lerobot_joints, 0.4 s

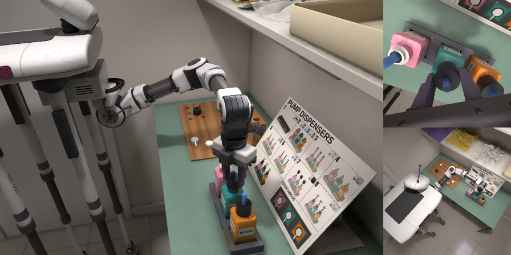R joints 5 111 87 86 69 94 -128, 591 -421 158, 0 0 -100, 59 -81 0, 40. Torso joints 585. Base. Camera 406 -1012 703, 11 85 -52, 98 -17 -6
{"j1.pos": 4.7, "j2.pos": 110.8, "j3.pos": 87.3, "j4.pos": 86.3, "j5.pos": 69.4, "j6.pos": 94.1, "j7.pos": -128.1, "grip.pos": 36, "t1.pos": 584.9, "forward.pos": 0.0, "left.pos": 0.0, "turn_left.pos": 0.0}

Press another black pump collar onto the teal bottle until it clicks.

{"j1.pos": 4.8, "j2.pos": 110.0, "j3.pos": 86.6, "j4.pos": 86.3, "j5.pos": 70.2, "j6.pos": 94.7, "j7.pos": -128.4, "grip.pos": 27, "t1.pos": 585.0, "forward.pos": -0.1, "left.pos": -0.1, "turn_left.pos": 0.0}
